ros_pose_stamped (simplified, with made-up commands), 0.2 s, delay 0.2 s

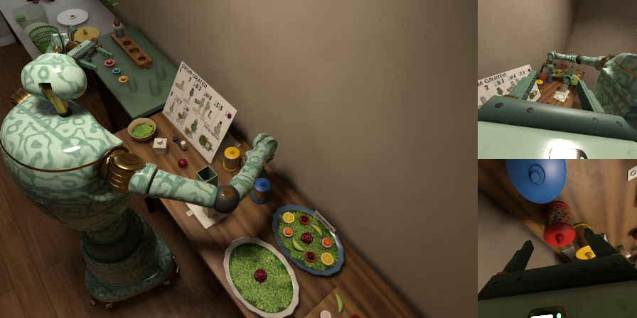R 531 -424 128, 17 24 -96, -82 57 -1, 100. L 348 206 448, 17 -99 -2, -99 -17 0, 78. Base. Camera -212 -823 1275, 50 33 -80, 60 -80 5
right_pose: {position: {x: 0.5308, y: -0.4235, z: 0.1277}, orientation: {x: -0.461, y: 0.875, z: 0.067, w: 0.134}}
right_gripper: {position: 0.1000}
left_pose: {position: {x: 0.3478, y: 0.2059, z: 0.4480}, orientation: {x: 0.545, y: -0.460, z: 0.536, w: 0.452}}
left_gripper: {position: 0.0777}
base: {forward: 0.0000, left: 0.0000, turn_left: 0.000}

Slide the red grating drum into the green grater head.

right_pose: {position: {x: 0.5362, y: -0.4090, z: 0.0725}, orientation: {x: -0.461, y: 0.875, z: 0.067, w: 0.134}}
left_pose: {position: {x: 0.3479, y: 0.2059, z: 0.4480}, orientation: {x: 0.545, y: -0.460, z: 0.536, w: 0.452}}
base: {forward: 0.0001, left: 0.0002, turn_left: 0.000}
